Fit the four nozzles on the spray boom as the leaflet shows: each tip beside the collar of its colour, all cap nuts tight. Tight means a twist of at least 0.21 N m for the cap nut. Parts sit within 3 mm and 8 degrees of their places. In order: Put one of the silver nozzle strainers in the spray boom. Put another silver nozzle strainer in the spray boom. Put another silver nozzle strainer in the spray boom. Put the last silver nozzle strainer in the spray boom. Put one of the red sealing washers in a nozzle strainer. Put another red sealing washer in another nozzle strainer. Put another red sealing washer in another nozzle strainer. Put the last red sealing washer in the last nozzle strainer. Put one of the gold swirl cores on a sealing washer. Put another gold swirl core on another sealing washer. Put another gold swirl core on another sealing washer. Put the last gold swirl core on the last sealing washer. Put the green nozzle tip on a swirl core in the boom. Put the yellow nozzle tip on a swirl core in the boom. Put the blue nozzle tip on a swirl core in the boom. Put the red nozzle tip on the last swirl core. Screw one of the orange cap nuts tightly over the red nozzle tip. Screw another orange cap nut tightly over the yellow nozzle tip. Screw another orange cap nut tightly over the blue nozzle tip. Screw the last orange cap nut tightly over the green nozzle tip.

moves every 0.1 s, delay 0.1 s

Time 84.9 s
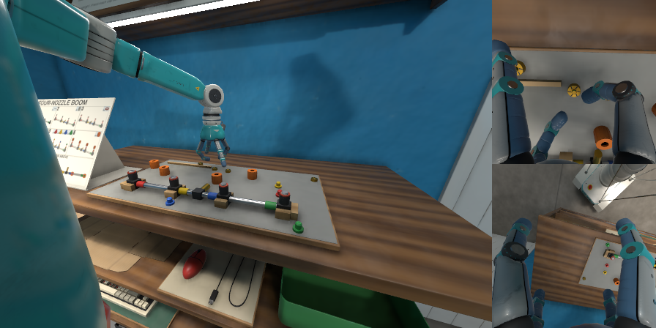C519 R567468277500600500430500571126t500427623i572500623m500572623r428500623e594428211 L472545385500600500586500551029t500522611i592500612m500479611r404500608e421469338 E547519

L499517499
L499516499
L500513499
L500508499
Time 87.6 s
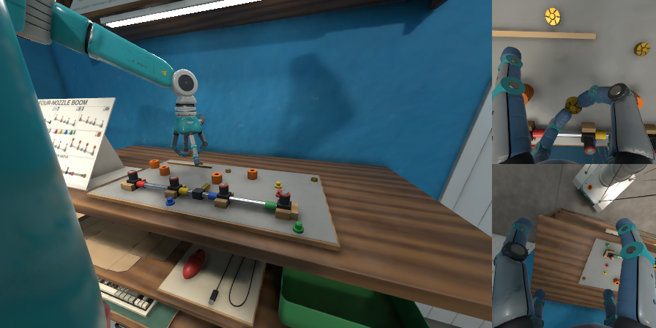C519 R567468277500600500430500571126t500427623i572500623m500572623r428500623e594428211 L453537371500600501586500551016t500515611i582500619m500486611r417500618e404458327 E547519

L456498469i499500500r501500500
L457499469
L459499470i498500501r502500501e480481466
L462498472
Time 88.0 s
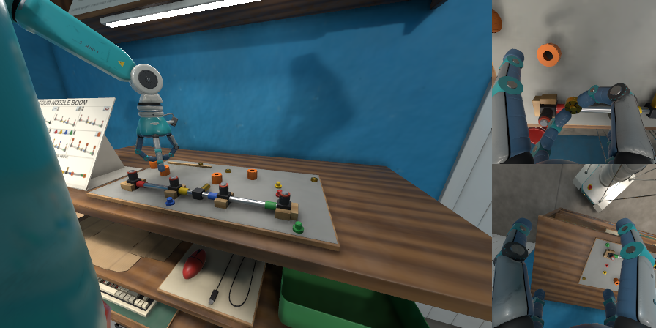C519 R567468277500600500430500571126t500427623i572500623m500572623r428500623e594428211 L435537357500600500586500551016t500515611i580500620m500486611r418500619e393448312 E547519

L468498477
L475499482
L486499490
hold
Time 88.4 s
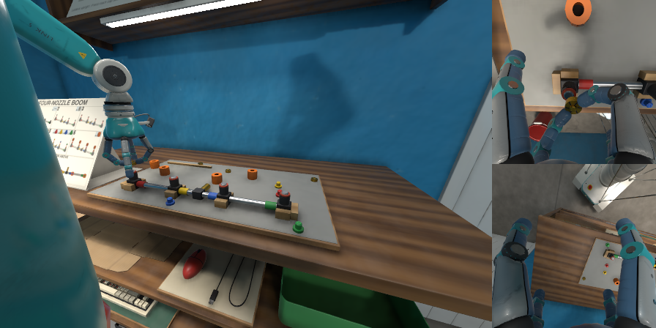C519 R567468277500600500430500571126t500427623i572500623m500572623r428500623e594428211 L423537348500600500586500551016t500515611i579500620m500486611r421500620e388442300 E547519

hold
hold
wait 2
L500499501
hold
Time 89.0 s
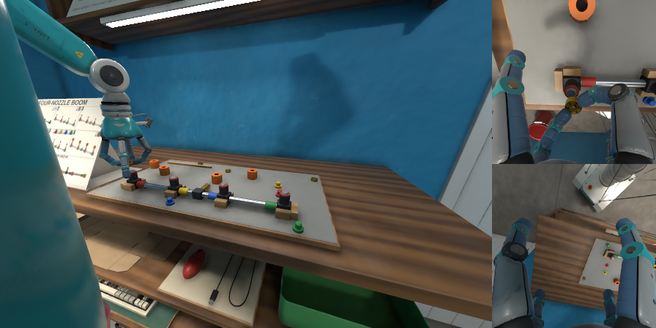C519 R567468277500600500430500571126t500427623i572500623m500572623r428500623e594428211 L422537348500600500586500551016t500515611i579500620m500486611r421500620e388441299 E547519

hold
hold
L499500500
L498502501
L498504501
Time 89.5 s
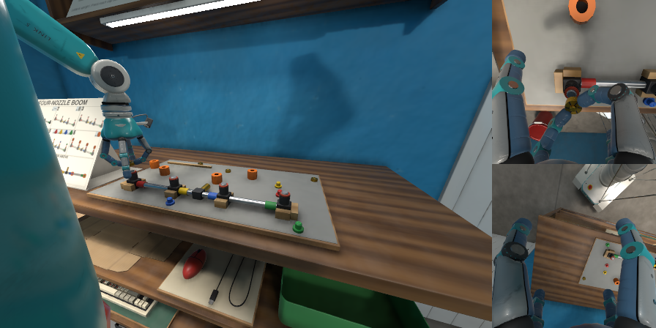C519 R567468277500600500430500571126t500427623i572500623m500572623r428500623e594428211 L422538348500600500586500551016t500515611i579500620m500486611r421500620e388441300 E547519

L498504501
L499504500
L499504500
L499504500
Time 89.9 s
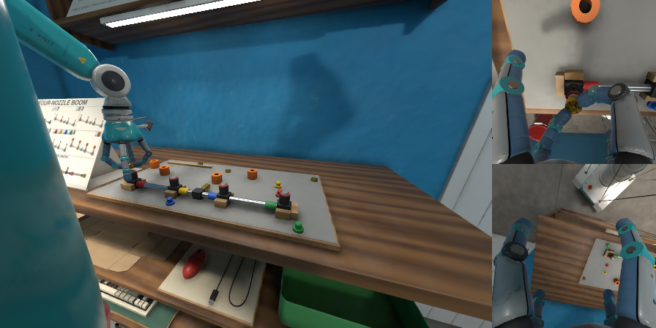C519 R567468277500600500430500571126t500427623i572500623m500572623r428500623e594428211 L422540349500600500586500551016t500515611i579500620m500486611r421500620e388442301 E547519

L500503499
L500502499
L500502499
L499502500
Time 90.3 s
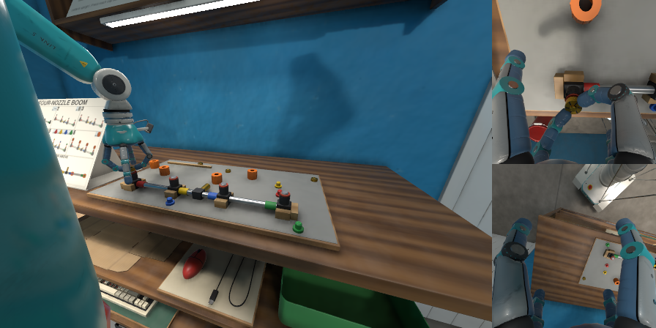C519 R567468277500600500430500571126t500427623i572500623m500572623r428500623e594428211 L422542349500600500586500551016t500515611i579500620m500486611r421500620e389442302 E547519

L499502500
L500501500
hold
L500499500
hold
